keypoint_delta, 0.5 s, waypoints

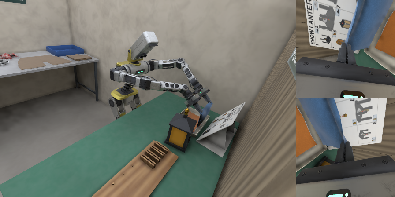R 462 571 886, 66 56 -51, 44 -83 -34, 2. L 589 572 1047, 65 55 -51, -43 83 35, 2. Base. Camera 1596, 6 50 86, 99 -13 0

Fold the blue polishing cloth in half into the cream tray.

R495527502500500501497508504 L496527503498500500495508503 B500500500
